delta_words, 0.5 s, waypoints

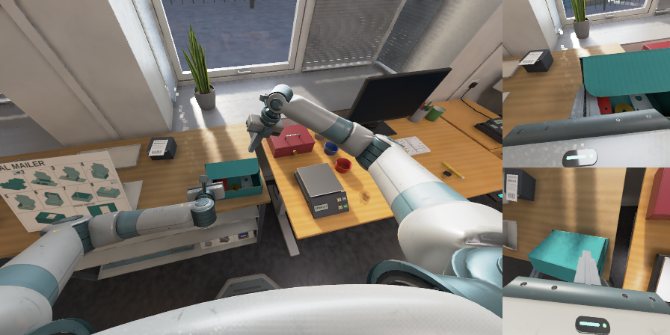R 1 546 526, -35 94 7, 93 33 16, 0. L -187 639 445, -16 49 86, 98 -3 20, 2. Base. Head -9 52. Camera 756, 0 79 61, 100 0 0

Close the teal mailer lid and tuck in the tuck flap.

R left 24 down 19 near 14 tipnear 3 ccw 1 L right 0 tipaway 0 open 13 B500500500 E502497
